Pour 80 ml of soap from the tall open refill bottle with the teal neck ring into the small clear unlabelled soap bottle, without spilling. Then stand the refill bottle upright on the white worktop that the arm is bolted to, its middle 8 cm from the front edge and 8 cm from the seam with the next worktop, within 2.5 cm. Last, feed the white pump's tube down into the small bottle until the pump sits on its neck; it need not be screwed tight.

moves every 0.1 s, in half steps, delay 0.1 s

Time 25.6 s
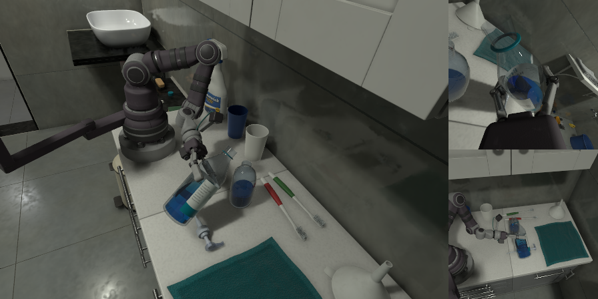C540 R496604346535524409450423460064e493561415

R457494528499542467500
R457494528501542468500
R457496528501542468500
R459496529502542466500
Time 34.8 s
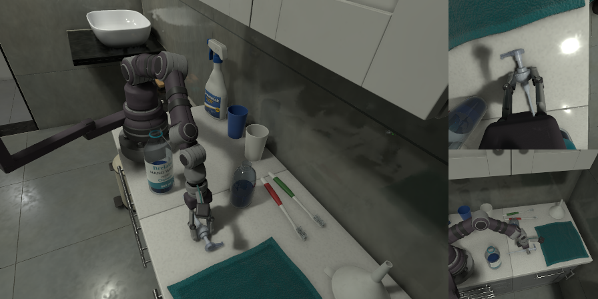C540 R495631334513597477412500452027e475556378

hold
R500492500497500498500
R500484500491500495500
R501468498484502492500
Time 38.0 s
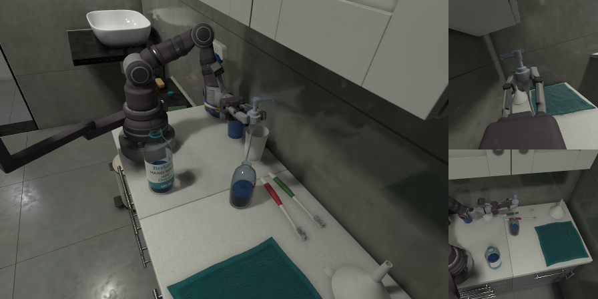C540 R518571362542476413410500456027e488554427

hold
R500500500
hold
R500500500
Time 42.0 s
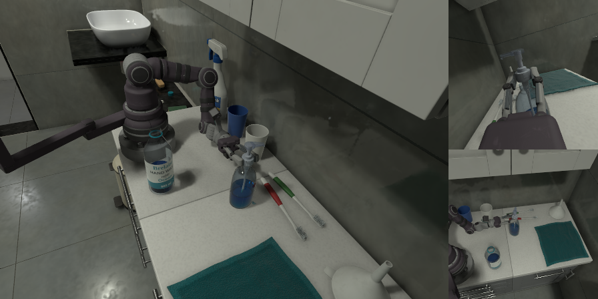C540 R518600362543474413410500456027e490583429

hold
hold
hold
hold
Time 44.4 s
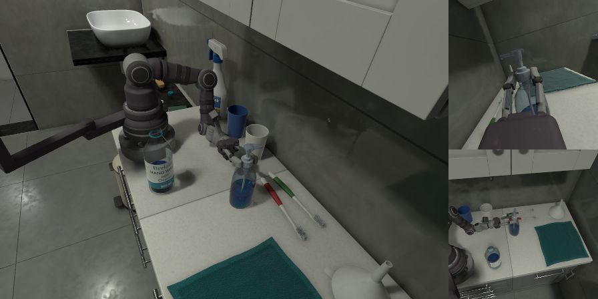C540 R518602363543474413410500456027e490585430

hold
R498500499
hold
R499500497
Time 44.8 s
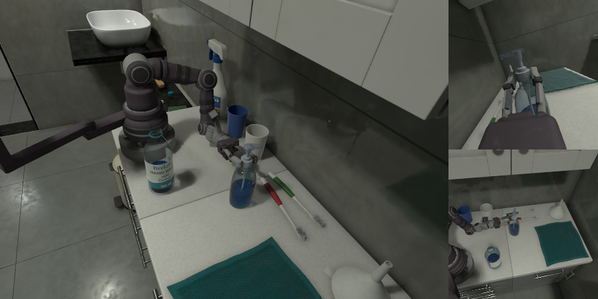C540 R518602363543474413410500456027e490585430

R501500498499502502500
R503500499
hold
R503502502500500500500
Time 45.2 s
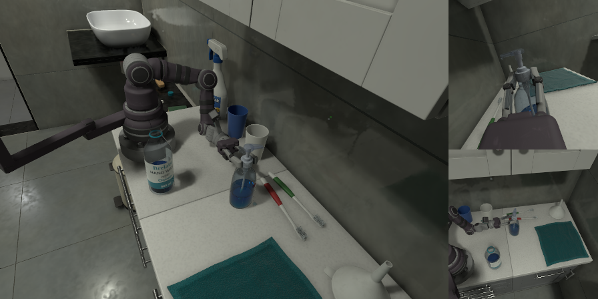C540 R518602363542474413410500456027e490585429

R501502503
hold
hold
R497502501
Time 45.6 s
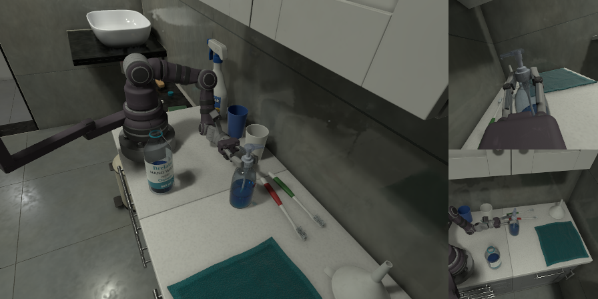C540 R518602363542474413410500456027e490585430

hold
hold
R500502500
hold
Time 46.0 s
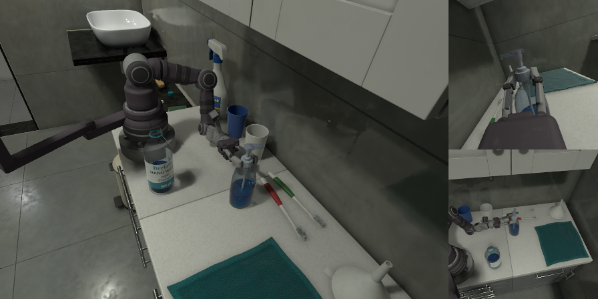C540 R518602363542474413410500456027e490585430

hold
hold
R500500500
R500498500
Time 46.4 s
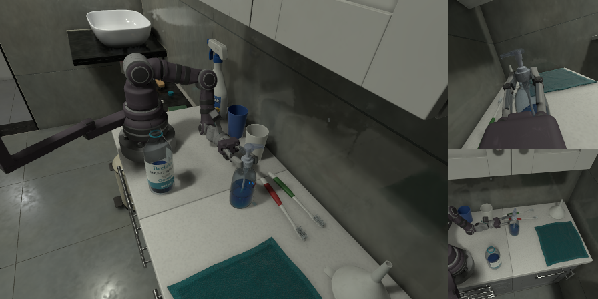C540 R518602363542474413410500456027e490585430

R499496502
hold
hold
hold
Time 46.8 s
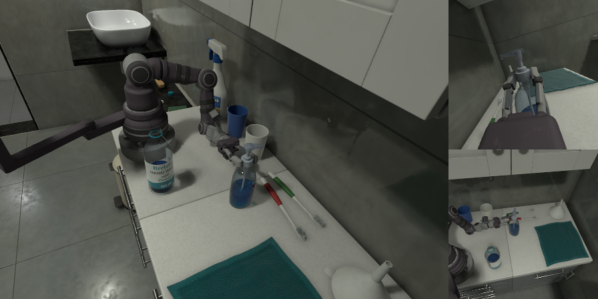C540 R518602363542474413410500456027e490584430

hold
hold
hold
R500504500
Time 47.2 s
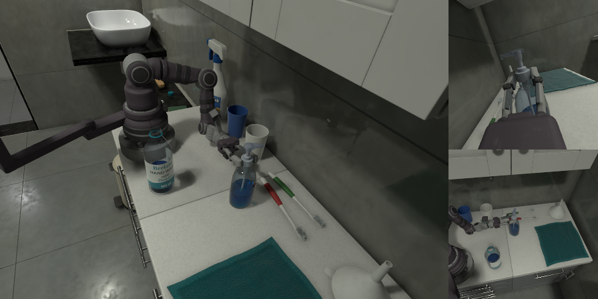C540 R518602363542474413410500456027e490584430

R500506500
R500510500
R500512500
R500500500
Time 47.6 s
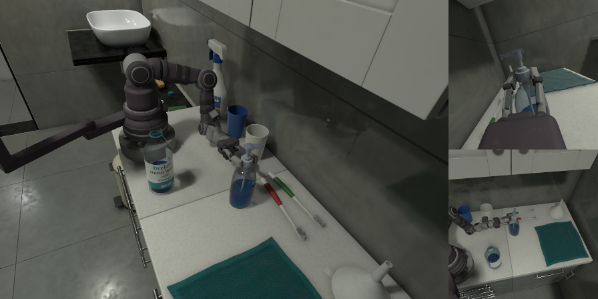C540 R518602363542474413410500456027e490585430

hold
hold
hold
hold
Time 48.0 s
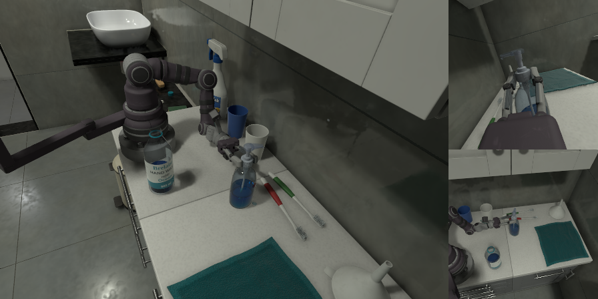C540 R518602363542474413410500456027e490585430

hold
R500498500503500502500
R501496498509498505500
R502494497513498506500
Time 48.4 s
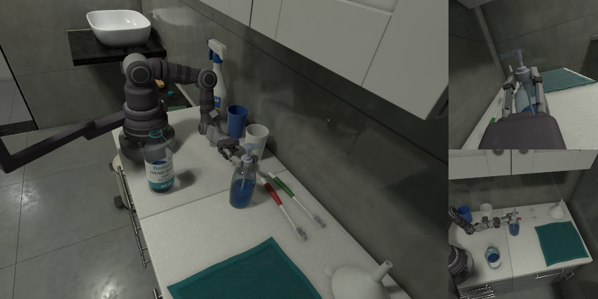C540 R518602363542474413410500456027e490585430

R502496497515500507500
R499500497513500506500
R499502497
R500504500505500503500
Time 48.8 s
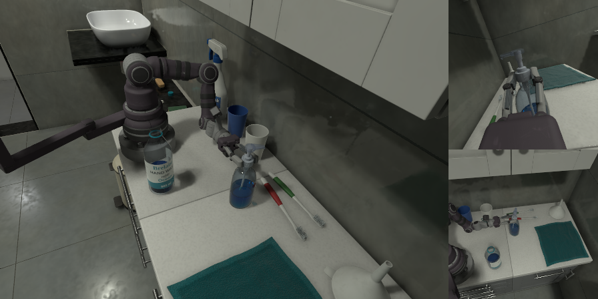C540 R518601363544482412410500456027e491580430

hold
R499502502
hold
R498500503498500499500
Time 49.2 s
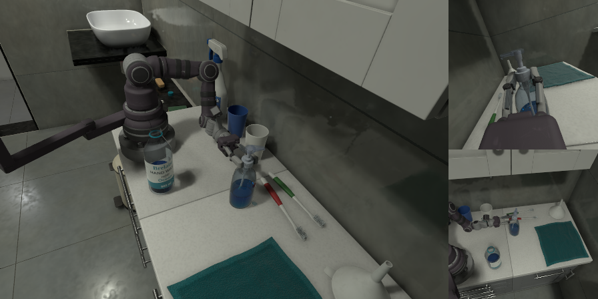C540 R518602363544484411410500456027e491579430

R498502503
R499502502495500497500
R499502502493500496500
R500502500490500497500
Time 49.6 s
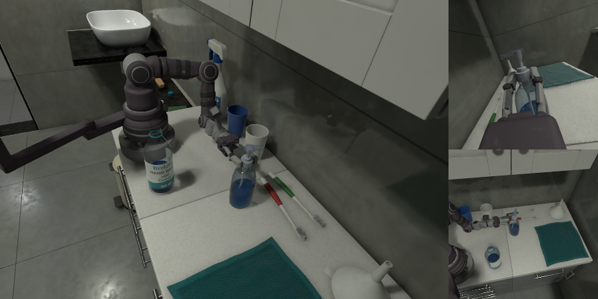C540 R518602363544484412410500456027e491579431

R500504500489500496500
R500504500489500496500
R500504500490500494500
hold
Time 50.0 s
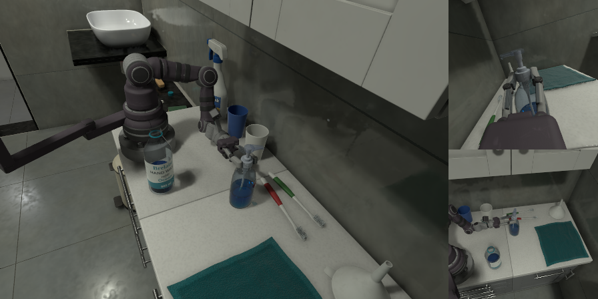C540 R518602363543478413410500456027e490583430

hold
hold
hold
hold
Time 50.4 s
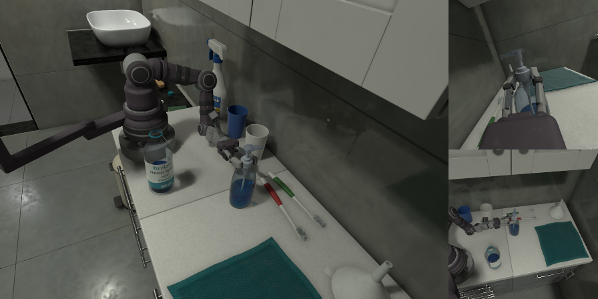C540 R518603363543474413410500456027e490586430

hold
hold
hold
hold
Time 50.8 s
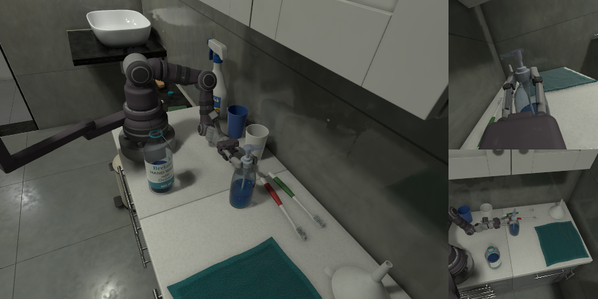C540 R518603363543474413410500456027e490586430

hold
R500502500
R500506500
R500510500
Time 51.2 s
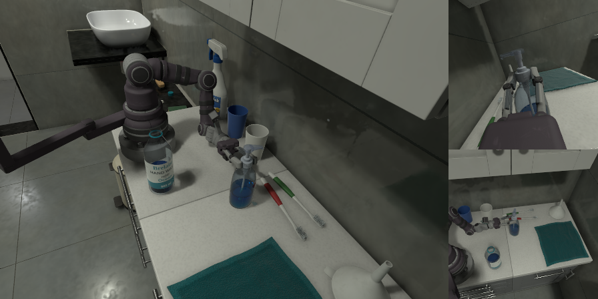C540 R518603363543474413410500456027e490586430

R500512500
R500514500
R500514500
R500512500
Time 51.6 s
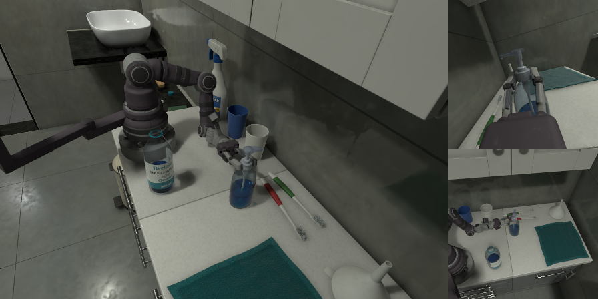C540 R518604363543474413410500456027e489587429

R500500500
hold
hold
hold
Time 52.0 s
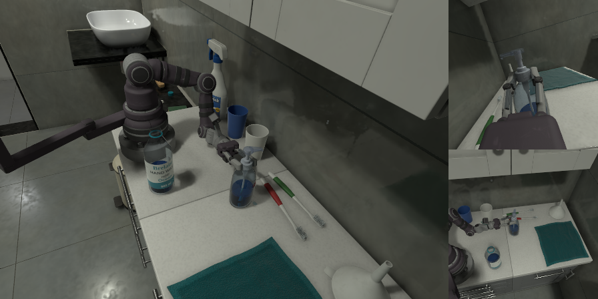C540 R518604363543474414410500456027e489587429

hold
R500500500
hold
hold
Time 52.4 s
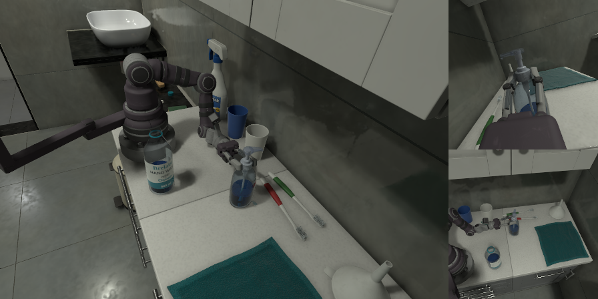C540 R518604363543474414410500456027e489587429

hold
R500500500500500500529
hold
hold
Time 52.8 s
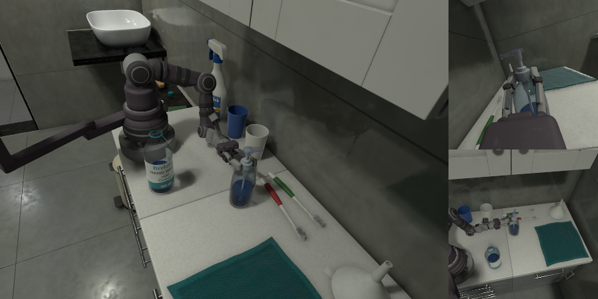C540 R518604363543474413410500456027e489587429

hold
hold
hold
hold
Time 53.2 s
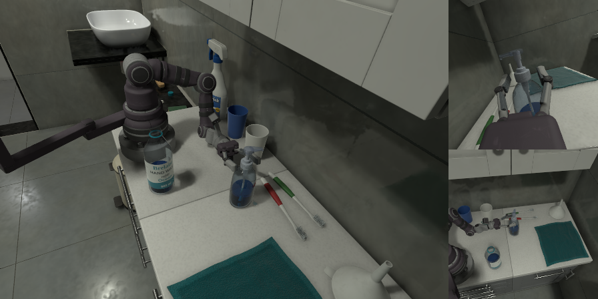C540 R518604363543474413410500456052e489587429

hold
R499500502502500501514
R497500505505500503500
R494500510510500506521
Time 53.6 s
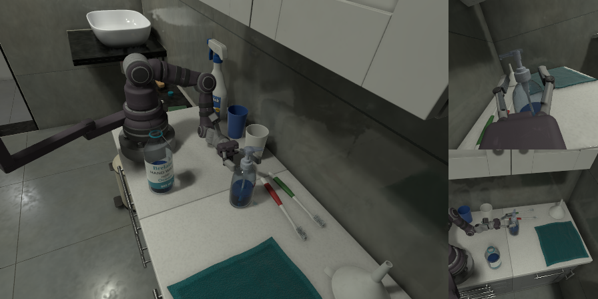C540 R518604363543474413410500456056e489587429

R491498518520500510500
R487498525528500515524
R483498532536500517500e505406515
R480498537541500520516e501390503
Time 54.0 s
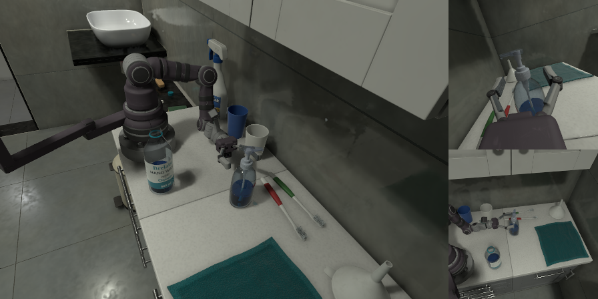C540 R517604365544481412410500456072e490581432

R479496543545500522500e495378490
R479494546545500522500e486378485
R479492546541498520500e476388481
R481492540536498517500e474406477
